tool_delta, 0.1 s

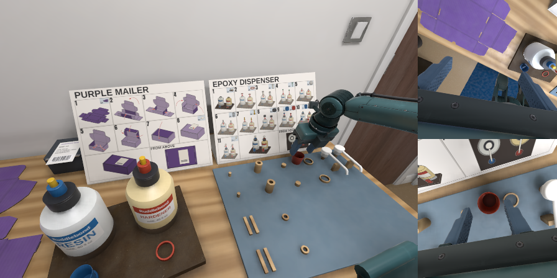R 318 415 496, -4 96 27, 99 0 17, 53. L -542 65 133, 0 100 0, 88 0 47, 110. Base. Head -19 36. Camera 488, 0 59 80, 100 0 0

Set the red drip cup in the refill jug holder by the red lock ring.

R499502518500501500500 L500500500 B500500500 E501500
